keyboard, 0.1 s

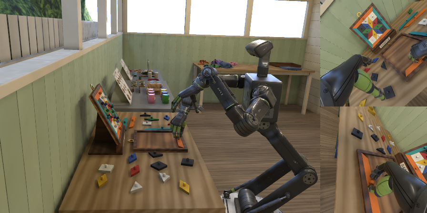R 133 628 1588, -3 100 0, -56 -2 -83, 21, tips 15 29 124, 23 65 125, 6 65 125, -10 41 63, -22 40 57. L 141 406 1386, 0 100 0, 99 0 -14, 96, tips 15 12 123, 21 -106 124, 4 -106 125, -13 -107 122, -28 -104 102. Base. Camera 666, 1 27 96, 100 -3 0

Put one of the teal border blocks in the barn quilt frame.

R> x1 ring 0 0 2 little 0 0 2
